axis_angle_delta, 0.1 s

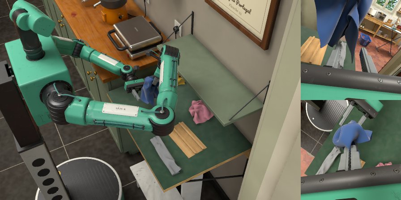R 549 -123 328, -27 26 -93, 71 71 -1, 3. L 492 -76 201, -1 -100 -6, -98 0 21, 41. Base. Camera 25 -1251 1504, 28 63 -72, 89 -45 -5

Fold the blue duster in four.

right position: 0.0 0.0 0.0; rotation: -0.49 0.20 0.85 0.1; gripper: 0.1
left position: 0.0 0.0 0.0; gripper: 4.0
